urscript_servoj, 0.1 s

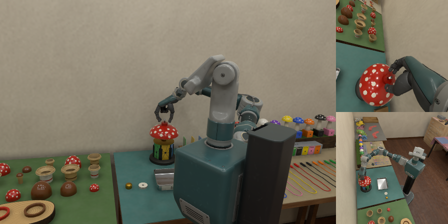R joints 115 66 -102 86 106 -65 -11, 591 -320 229, 0 0 -100, 87 50 0, 39, tips 15 20 125, 24 73 126, 6 74 125, -10 40 66, -22 39 59. Torso joints 593. Base. Camera -314 581 653, 67 -68 -29, -70 -71 5
servoj([2.0132, 1.1496, -1.7812, 1.4960, 1.8485, -1.1381, -0.1940])
rq_move(152)
set_thumb([0.015, 0.020, 0.125])
set_index([0.024, 0.073, 0.126])
set_middle([0.006, 0.074, 0.125])
set_ring([-0.010, 0.040, 0.066])
set_little([-0.022, 0.039, 0.059])
set_torso([0.593])
set_base([0.000, 0.000, 0.0000])

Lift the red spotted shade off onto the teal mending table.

servoj([1.9902, 1.1591, -1.7832, 1.5093, 1.8396, -1.1129, -0.1942])
rq_move(178)
set_thumb([0.015, 0.025, 0.125])
set_index([0.024, 0.066, 0.126])
set_middle([0.006, 0.069, 0.125])
set_little([-0.021, 0.039, 0.059])
